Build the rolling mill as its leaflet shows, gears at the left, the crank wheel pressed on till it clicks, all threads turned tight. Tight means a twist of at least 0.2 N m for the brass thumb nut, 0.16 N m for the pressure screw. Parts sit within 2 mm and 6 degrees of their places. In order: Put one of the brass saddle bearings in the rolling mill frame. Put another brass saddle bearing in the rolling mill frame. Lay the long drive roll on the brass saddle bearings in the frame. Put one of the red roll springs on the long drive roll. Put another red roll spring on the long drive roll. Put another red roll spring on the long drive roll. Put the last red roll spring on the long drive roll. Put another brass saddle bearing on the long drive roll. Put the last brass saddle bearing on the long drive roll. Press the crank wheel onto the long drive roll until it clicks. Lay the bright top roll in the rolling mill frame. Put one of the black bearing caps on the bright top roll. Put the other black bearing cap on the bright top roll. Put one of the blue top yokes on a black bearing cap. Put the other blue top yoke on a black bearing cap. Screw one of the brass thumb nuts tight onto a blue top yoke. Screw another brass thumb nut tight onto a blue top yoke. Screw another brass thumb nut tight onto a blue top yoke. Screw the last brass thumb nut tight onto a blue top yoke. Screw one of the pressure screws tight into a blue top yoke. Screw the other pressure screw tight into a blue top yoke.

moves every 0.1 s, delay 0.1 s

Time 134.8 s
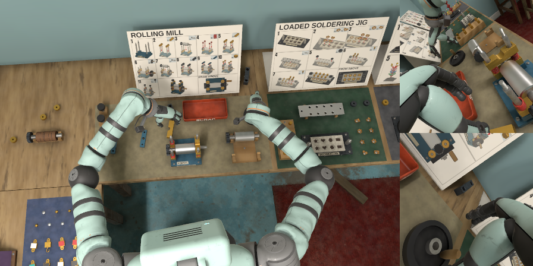C571 R555822384521598500502500600081t513490603i518588605m503589605e595777304 L472807362503599490402501481045t513489605i518432606m504432605e410776303

L498527506505517501500
L499525506505516500500
L499519504504513500500
L499513502503509501500
hold
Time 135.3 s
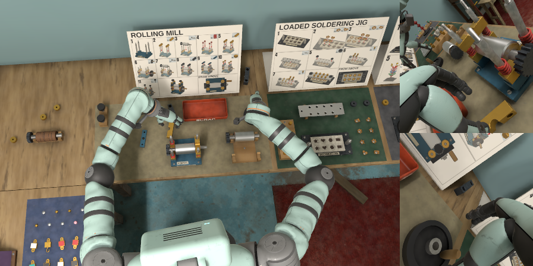C571 R555822384521598500502500600081t513490603i518588605m503589605e595777304 L471822367501600498401501512045t513489605i518432606m504432605e421779305

L500500499
hold
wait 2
L499498498
hold
hold
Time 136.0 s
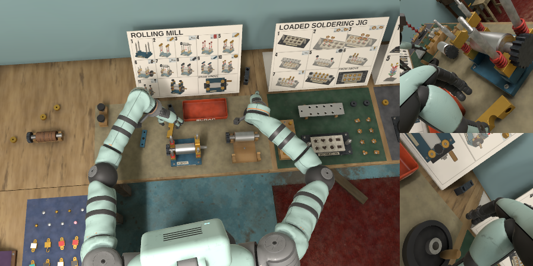C571 R555822384521598500502500600081t513490603i518588605m503589605e595777304 L471824367500600499401500515045t513489605i518432606m504432605e423779306

L498509497501499500500
L497520497501498500500
L498519498
L499515498500499500500
L499512498
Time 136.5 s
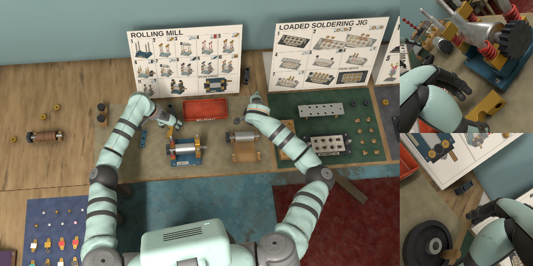C571 R555822384521598500502500600081t513490603i518588605m503589605e595777304 L471831367500600500401500514045t513489605i518432606m504432605e423782305

L499510497
L499506498
hold
hold
Lt500497500i500503500m500502501
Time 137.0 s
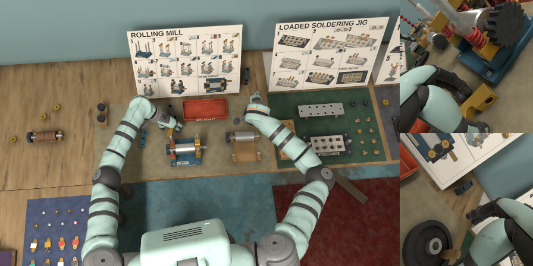C571 R555822384521598500502500600081t513490603i518588605m503589605e595777304 L471836367500600500401500513045t513489605i518432606m504432605e425784304

Lt500495500i500505500m500505501
Lt500495500i500505500m500505500
Lt500495500i500506500m500506500
L500498498t500495500i500506500m500506500
Lt500496500i500506500m500505500
Lt500496500i500506500m500506500
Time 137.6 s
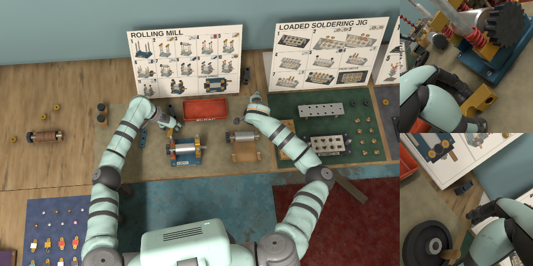C571 R555822384521598500502500600081t513490603i518588605m503589605e595777304 L471836367500600500401500513031t513483605i518440606m504439606e425784304

Lt500495500i500506500m500506500
Lt500495500i500506500m500506500
Lt500495500i500503500m500506500
Lt500495500i500500499m500506500
Lt500495500m500502500
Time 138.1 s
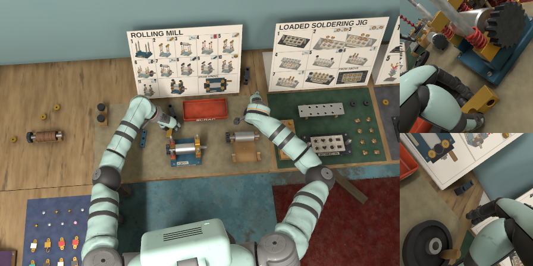C571 R555822384521598500502500600081t513490603i518588605m503589605e595777304 L471836367500600500401500513017t513477605i518448606m504448606e425784304

Lt499494500i500499500m500500499
Lt500494499
Lt500496499i500501500m500503499
Lt501490496i500506498m500506498
Lt501489496i500507498m500507498
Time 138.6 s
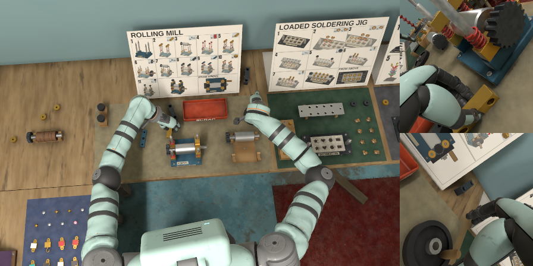C571 R555822384521598500502500600081t513490603i518588605m503589605e595777304 L471836367500600500401500513011t513471605i518447605m504449605e425784304

Lt501488496i499507498m500507498
Lt501486495i499508497m500507497
Lt501484493i499509496m501508496
L499498498
Lt501483493i500509497m501508497
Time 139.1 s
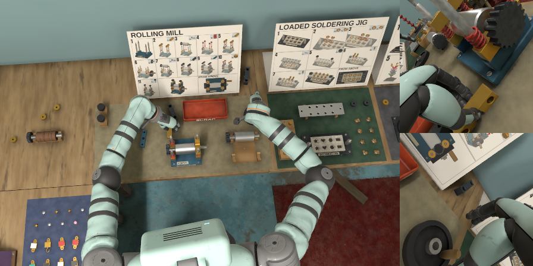C571 R555822384521598500502500600081t513490603i518588605m503589605e595777304 L471836367500600500401500513007t513470604i517449604m503451605e425784304

hold
L499497498
L498497497
hold
hold
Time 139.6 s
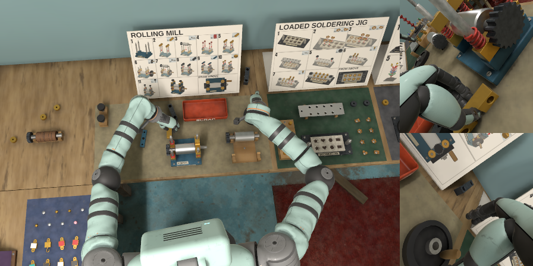C571 R555822384521598500502500600081t513490603i518588605m503589605e595777304 L470836367500600500401500513007t513470604i518449605m504451606e424784304

hold
hold
L499486498
L499476499
L498475500500498500500
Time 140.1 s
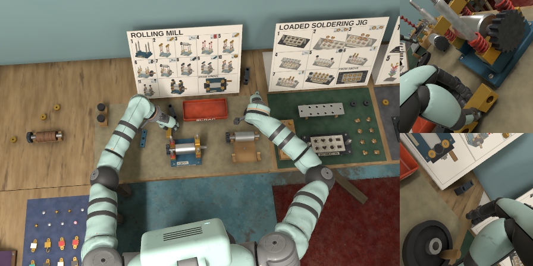C571 R555822384521598500502500600081t513490603i518588605m503589605e595777304 L470832367500600500401500513007t513470604i518449605m504451606e423784304

L496478501500496500500t500482493i500510496m500509495
L492482504500491500500t501480492i500512496m500510495
L487486507500486500500t501477490i499513495m500511494
L484488508500484499500t501476489
L483488509500483499500i499513494
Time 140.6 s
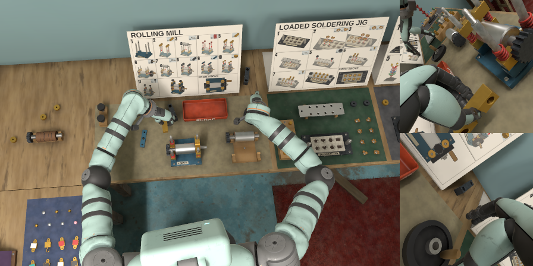C571 R555822384521598500502500600081t513490603i518588605m503589605e595777304 L466823370500600500400500496006t513469604i518450605m503452605e417781304

L483489510500482500500
L484490510500482500500
L484495510501482500500
L483500510501482500500
L483505510500482500500
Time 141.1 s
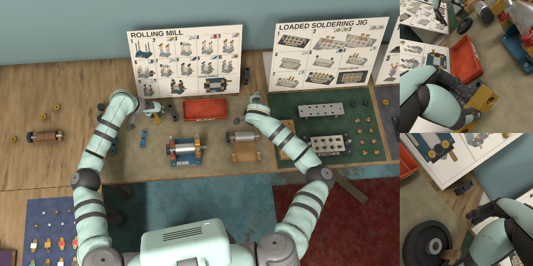C571 R555822384521598500502500600081t513490603i518588605m503589605e595777304 L457820376500600500407500463006t513470604i518450604m503452605e409780301

L484507510500482500500
L485507509500482500500
L485507508501484500500
L488505507501487500500
L492503505500491500500
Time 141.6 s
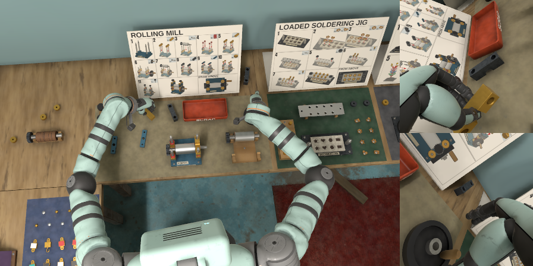C571 R555822384521598500502500600081t513490603i518588605m503589605e595777304 L448825382500600500424500435006t513470604i518450604m503452605e406782299

L496500501500495501500
L499498499
hold
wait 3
Li499512495m501512494
L501498499
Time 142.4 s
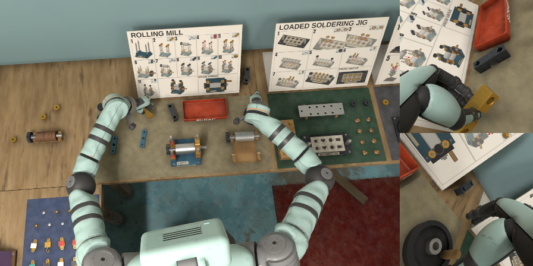C571 R555822384521598500502500600081t513490603i518588605m503589605e595777304 L447826383499600500429500430006t513470604i518450604m503452605e405782299

hold
L500498498
hold
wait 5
L500507499
L500516499
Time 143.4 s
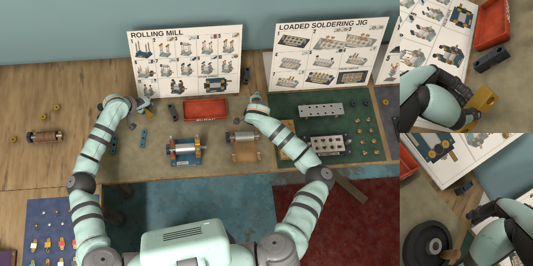C571 R555822384521598500502500600081t513490603i518588605m503589605e595777304 L447826383499600500428500430006t513470604i518450604m503452605e405782299

L500516498
L500513498
L499510498
L500506498
L500502498
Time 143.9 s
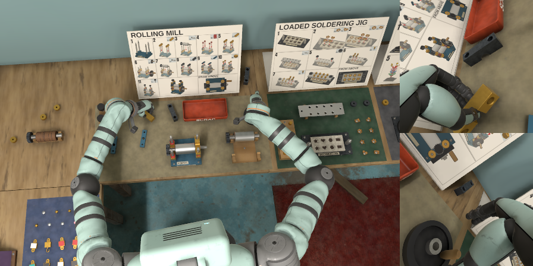C571 R555822384521598500502500600081t513490603i518588605m503589605e595777304 L447834383499600500428500430006t513470604i518450604m503452605e408786298

hold
L500498499
hold
hold
Lt500478491i499511496m501511494
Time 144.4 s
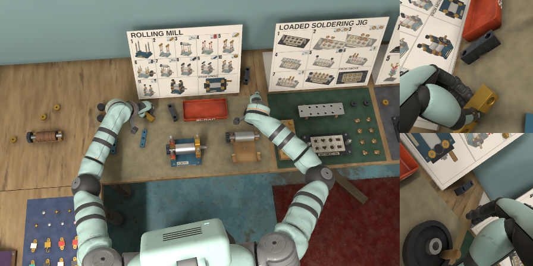C571 R555822384521598500502500600081t513490603i518588605m503589605e595777304 L447836383499600500428500430006t513470604i518450604m503452605e408786298

Lt500490497i499505499m501505498
Lt500501500i500499500m500499500
hold
Lt500501500i501498500m500498500
Lt500502500i500498500m500498500
Lt500503500i500496500m500496500
Lt500511500i500490501m500490500
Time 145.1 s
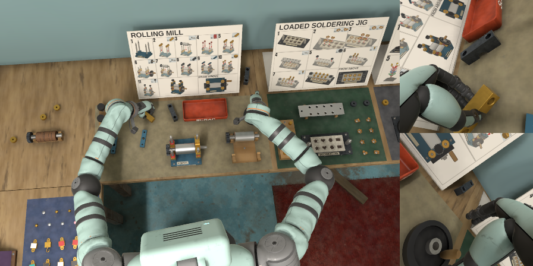C571 R555822384521598500502500600081t513490603i518588605m503589605e595777304 L447835383499600500428500430012t513473604i518447605m503449606e408786298

Lt500515500i500484501m500485500
Lt500513500m500486500
Lt500508500i499493500
Li499499500
hold
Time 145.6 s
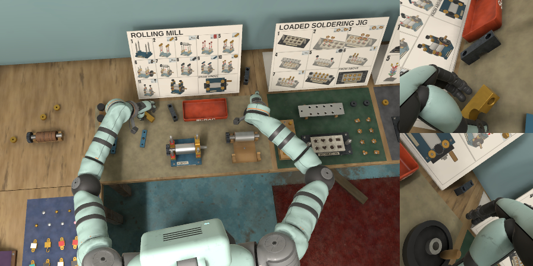C571 R555822384521598500502500600081t513490603i518588605m503589605e595777304 L447836383499600500428500430044t513488605i518432606m503432606e408786298

hold
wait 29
L500485498
L500473498500499499500t500502500i500498500m501498500
L499476498499496498500t500508500i500492500m501493500
L498486498499493497500t500513500i500487500m500487500
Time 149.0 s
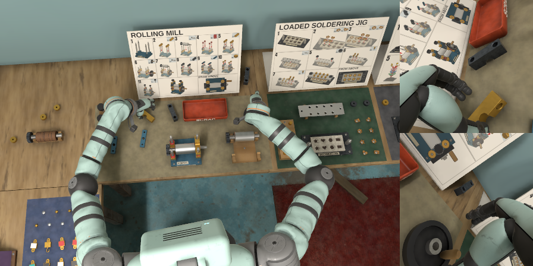C571 R555821384521598500502500600081t513490603i518588605m503589605e595777304 L447829383500600500430500429046t513490605i517432606m503431606e406784298

L497493498498489495500t500517499i500483499m500484499
L497497497497485493500t500515498i500486498m500485499
L497498497497484493500i500491498
L497498496497484493500t500505499m500495500
L497498496497483492500
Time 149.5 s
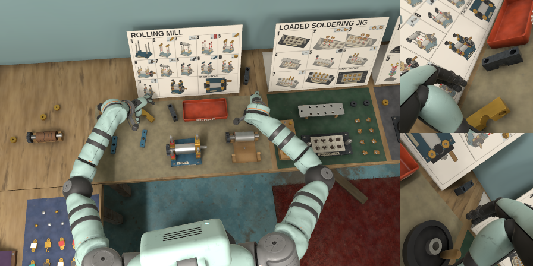C571 R555822384521598500502500600081t513490603i518588605m503589605e595777304 L446827382511599497450503414081t512509603i518412604m504411605e402785296

L497499497497483492500
L496499497497483492500
L496498496497483493500
L497498496497483493500
L498498496497483492500
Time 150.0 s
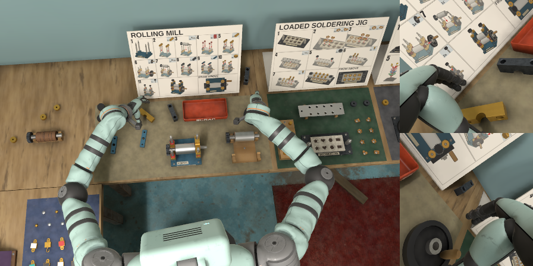C571 R555822384521598500502500600081t513490603i518588605m503589605e595777304 L445826381527596497481503402081t512510603i518411604m504410605e398788292

L497499496498483492500
L497499496500483493500
L497499495502483493500
L497498495503484492500
L498498495503484492500
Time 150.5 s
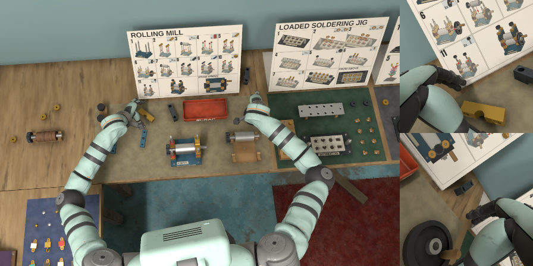C571 R555822384521598500502500600081t513490603i518588605m503589605e595777304 L444826379540591508514503401081t512510603i518411604m504410605e395792287

L498499496503483493500
L498499496504483493500
L498499495504483493500
L498499495504483493500e507515490
L498500495504483492500
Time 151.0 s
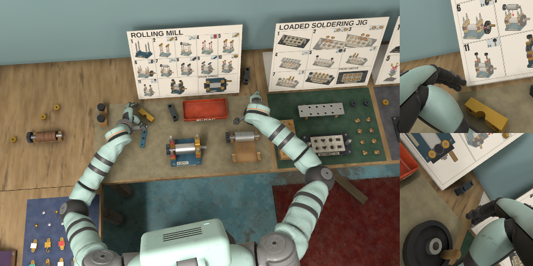C571 R555822384521598500502500600081t513490603i518588605m503589605e595777304 L442826378547584528545505411081t512510603i518411604m504410605e396801280

L498499495504483492500
L499499495503483493500
L499499496503483493500
L499499496503484494500
L499499497503488495500
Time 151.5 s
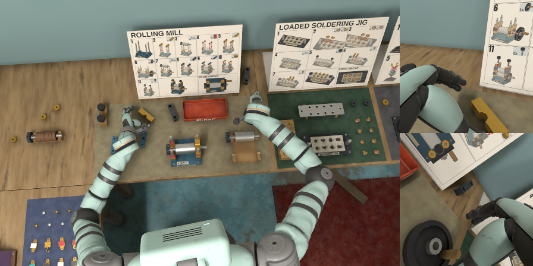C571 R555821384521598500502500600081t513490603i518588605m503589605e595777304 L441826376546574549572502430081t512510603i518411604m504410605e403810274

L500499497502491496500
L500499498
hold
hold
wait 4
L505506505501500500500
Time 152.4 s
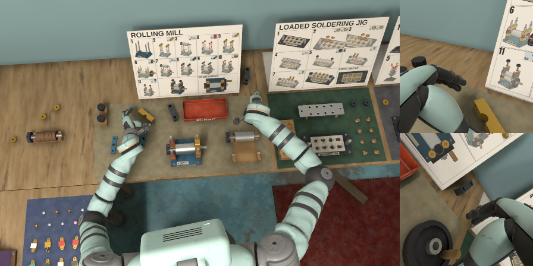C571 R555822384521598500502500600081t513490603i518588605m503589605e595777304 L441826376543571555579500439081t512510603i518411604m504410605e408814272

L509514511501501500500
L509514510e505496509
L506511507
L504510504
L503509503
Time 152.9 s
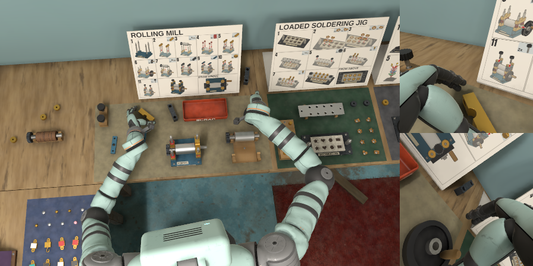C571 R555822384521598500502500600081t513490603i518588605m503589605e595777304 L445832381544571555578500438081t512510603i518411604m504410605e411813275

hold
L501500500
hold
Lt500490501i500509501m500505500
hold
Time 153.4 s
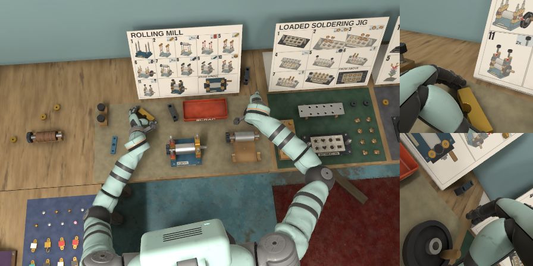C571 R555822384521598500502500600081t513490603i518588605m503589605e595777304 L446835382544571555578500438081t512510603i518411604m504410605e412813276

Li500508501m500505500
Lt500494500i500506500m500505500
Lt500499500i500501500m500505500
Lm500505500
Lm500505500
Lt500492501i500506501m500501500
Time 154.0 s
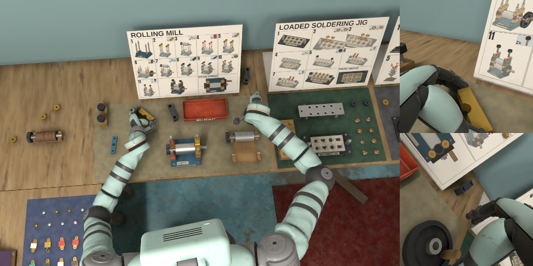C571 R555822384521598500502500600081t513490603i518588605m503589605e595777304 L446835382544571555578500438070t513502604i518419605m504420605e412813276

Lt501480500i500513501m500504500
Lt501470498i500519500m500508500
Lt502468497i500521500m500510500
Li499522500m500511500
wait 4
L499499499
hold
hold
hold
L499487500
L499477500500501500500
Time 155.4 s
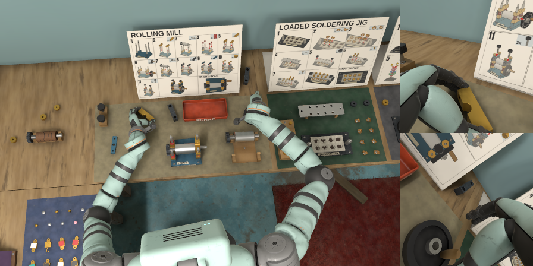C571 R555822384521598500502500600081t513490603i518588605m503589605e595777304 L446835382544571555578500438066t513499604i517421605m504420605e412813276

L499479499499503502500
L498486498498505505500
L497491499496507508500
L496495500494510510500
L495497500493511511500e487484512
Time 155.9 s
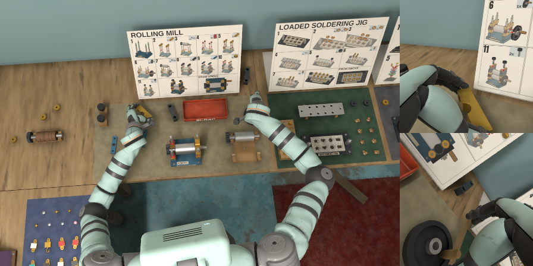C571 R555821384521598500502500600081t513490603i518588605m503589605e595777304 L445827382541577548572504431066t513499604i517421605m503420605e410810279

L495496500493511512500
L495496500493512512500
L495496500493512512500
L496496499493512511500
L496496499493512512500
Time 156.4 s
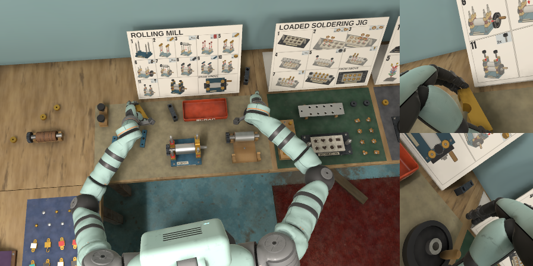C571 R555821384521598500502500600081t513490603i518588605m503589605e595777304 L442827382531591528553508416066t513499604i517421605m503420605e404802284

L496496500493512512500
L495496500493512512500
L496496499493512512500
L496497499493512512500
L496497499493512512500
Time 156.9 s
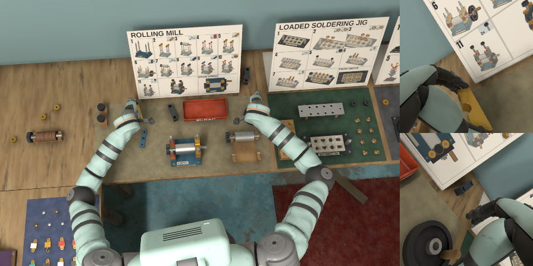C571 R555822384521598500502500600081t513490603i518588605m503589605e595777304 L439827381513599509531505405066t513499604i517421605m503420605e403794290

L496497499494512512500
L497497499497512513500
L497497498500511514500
L497497498502511514500
L496498498503512514500
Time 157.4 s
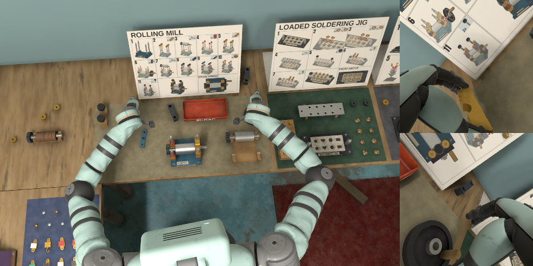C571 R555822384521598500502500600081t513490603i518588605m503589605e595777304 L436827381489599503508504400066t513499604i517421605m503420605e403790293

L496498497503512513500
L497498497503512513500
L497498497502512514500e495494501
L497498497502512514500
L496498498503511513500
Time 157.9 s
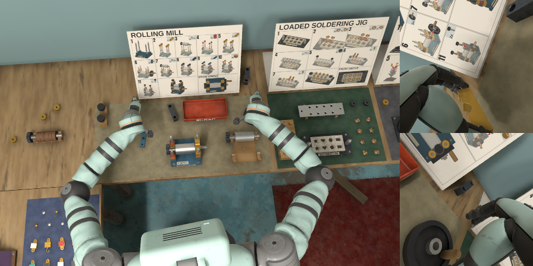C571 R555822384521598500502500600081t513490603i518588605m503589605e595777304 L434826381464593513483507402066t513499605i517421605m503420605e400788293

L496498498503511513500
L496498497502512514500
L496498497502512514500
L496499497503511513500
L496499497503511512500t500469497
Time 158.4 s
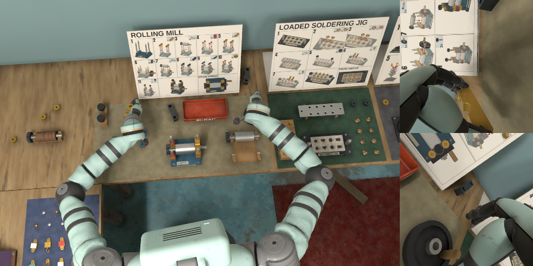C571 R555821384521598500502500600081t513490603i518588605m503589605e595777304 L431826380446580527460504409066t513499605i517421605m503420605e396786292

L497499497502509510500
L497498498501506507500
hold
hold
L501498499500500500500
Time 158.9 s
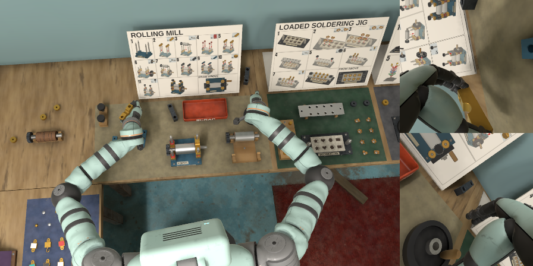C571 R555822384521598500502500600081t513490603i518588605m503589605e595777304 L429826380440571536449500414066t513499605i517421605m504420605e394785291

hold
hold
hold
L500507498
L500516498
L500517499
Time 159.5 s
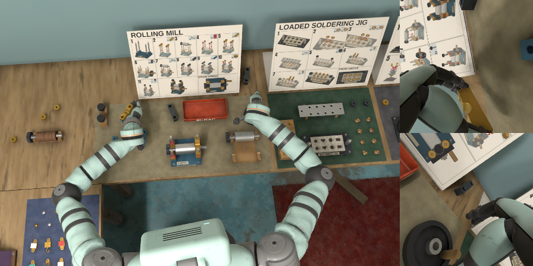C571 R555821384521598500502500600081t513490603i518588605m503589605e595777304 L429828380440571536449500414066t513499605i517421605m504420605e394786290

L500513499
L500510498
L500507498e503501501
L499503499e502498502
hold
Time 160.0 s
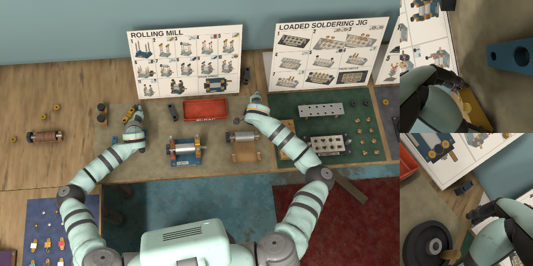C571 R555821384521598500502500600081t513490603i518588605m503589605e595777304 L430836380440571536449500414066t513499605i517421605m504420605e396789290

hold
hold
Lt500480500i500514501m500507500
Lt500495500i500503500m500502500
Lt500501500i500499500m500499500
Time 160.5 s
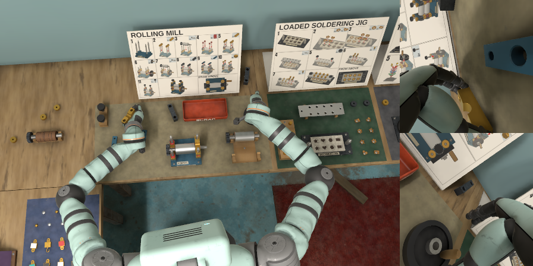C571 R555822384521598500502500600081t513490603i518588605m503589605e595777304 L429836380440571536449500414067t513499605i517421605m503420605e396788290

L500499499t500501500i500498500m500498500
Lt500501500i500498500m500498500
Lt500501500i500497500m500497500
Lt500507499i501493499m500493500
Lt500510498i501491498m500493500
Lt500508499i501494499
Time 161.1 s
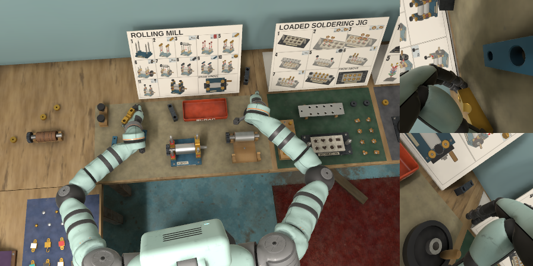C571 R555822384521598500502500600081t513490603i518588605m503589605e595777304 L429836380440571536449500414076t513504604i517416605m503416606e396788290

Lt500504500i501498500
hold
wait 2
Lt500499500
hold
hold
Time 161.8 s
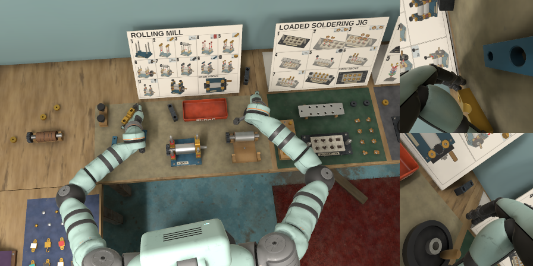C571 R555822384521598500502500600081t513490603i518588605m503589605e595777304 L429836380440571536449500414081t513511603i518410604m503411606e396788290

hold
hold
L500487499
L500476499
L499476499499500498500
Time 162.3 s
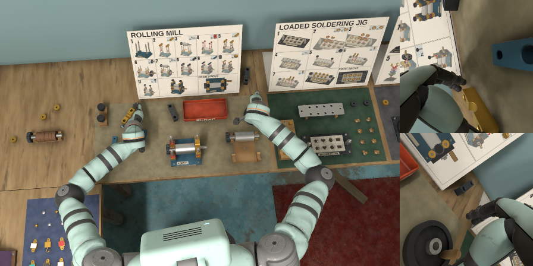C571 R555822384521598500502500600081t513490603i518588605m503589605e595777304 L429833380440571536449500414081t513510603i518410604m503411605e396788290

L498480500498500496500
L498485501496500493500
L498489501494500490500
L497490501493500489500
L497490501493500489500
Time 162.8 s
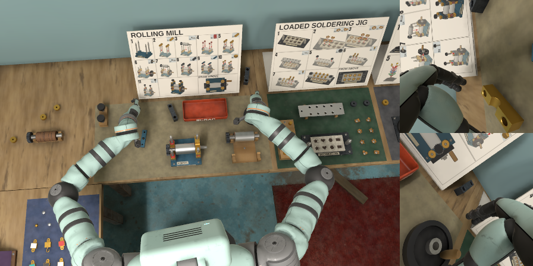C571 R555822384521598500502500600081t513490603i518588605m503589605e595777304 L429825381449581531449500414081t513510603i518410604m503411605e392782291

L498491501495500491500
L498493500496500493500
L499496499
hold
hold
